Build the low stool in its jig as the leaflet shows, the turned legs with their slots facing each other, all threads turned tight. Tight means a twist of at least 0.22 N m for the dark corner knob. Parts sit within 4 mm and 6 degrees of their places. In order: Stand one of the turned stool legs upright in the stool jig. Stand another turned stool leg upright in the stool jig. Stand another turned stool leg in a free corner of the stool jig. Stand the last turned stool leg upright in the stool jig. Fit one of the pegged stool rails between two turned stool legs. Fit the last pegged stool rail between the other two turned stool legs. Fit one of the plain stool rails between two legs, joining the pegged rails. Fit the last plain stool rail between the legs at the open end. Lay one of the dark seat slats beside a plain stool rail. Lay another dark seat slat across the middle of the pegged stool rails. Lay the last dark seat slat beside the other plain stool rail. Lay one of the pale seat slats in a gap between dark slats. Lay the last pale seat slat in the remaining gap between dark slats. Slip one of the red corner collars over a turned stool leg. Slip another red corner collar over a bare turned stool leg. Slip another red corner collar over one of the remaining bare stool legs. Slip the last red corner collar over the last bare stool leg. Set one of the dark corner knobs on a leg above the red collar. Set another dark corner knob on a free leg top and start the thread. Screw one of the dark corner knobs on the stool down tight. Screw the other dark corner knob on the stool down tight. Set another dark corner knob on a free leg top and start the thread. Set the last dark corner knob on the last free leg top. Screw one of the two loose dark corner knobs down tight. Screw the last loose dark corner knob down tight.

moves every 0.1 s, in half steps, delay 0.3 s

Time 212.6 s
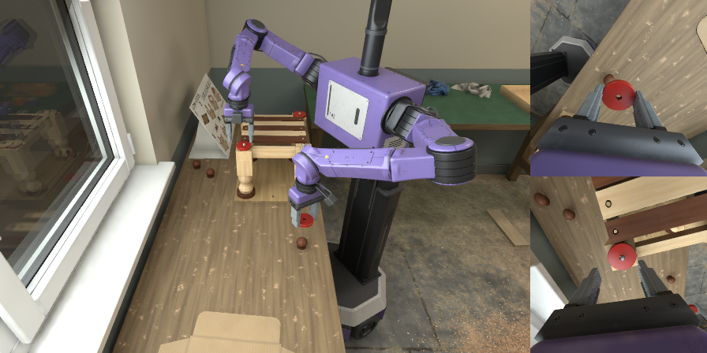C537 R478658517500600500600500492066e489588599 L531684443500600500413500451053e599603403

L513448629503512499500
L511448628503514499500
L511448628503514499500
L510448630503514499500e431452575
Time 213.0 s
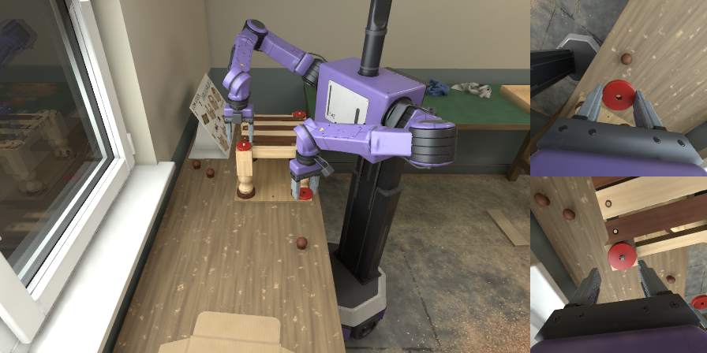C537 R478658517500600500600500492066e489588599 L532676465500600499410500457053e588595409

L510450630503514499500e433456579
L510448630502514501500e438460584
L510450630502512501500e443462590
L510460626502512501500e447470592
